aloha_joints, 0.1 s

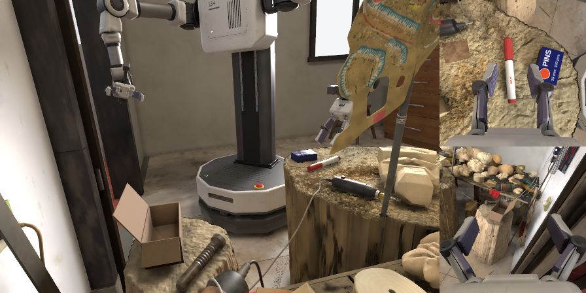R joints 96 13 98 112 -84 -19, 584 -147 326, 56 83 -9, 81 -51 29, 96. L joints 97 67 105 99 -34 -21, 359 476 157, 55 -33 -77, -52 -85 0, 45. Torso joints 537. Camera 1148 625 383, -79 -55 -29, -55 83 -7
[1.690, 1.166, 1.829, 1.731, -0.591, -0.363, 0.46, 1.684, 0.220, 1.709, 1.950, -1.469, -0.337, 1.00, 0.537]

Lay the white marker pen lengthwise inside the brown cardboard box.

[1.515, 0.998, 1.723, 1.794, -0.769, -0.271, 0.46, 1.684, 0.220, 1.708, 1.949, -1.469, -0.336, 1.00, 0.537]
